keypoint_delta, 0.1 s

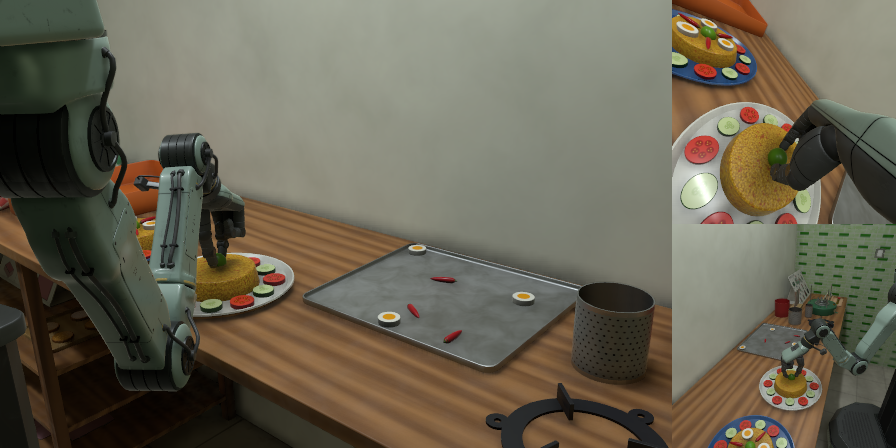R -251 473 1218, 0 100 0, 25 0 97, 15, tips 19 31 148, 21 77 150, 8 53 82, -13 49 73. Base. Camera 547, -1 33 95, 100 4 0

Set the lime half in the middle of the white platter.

R496507502504500515496499486t500504499i500497499m500500500r500500500 B500500500
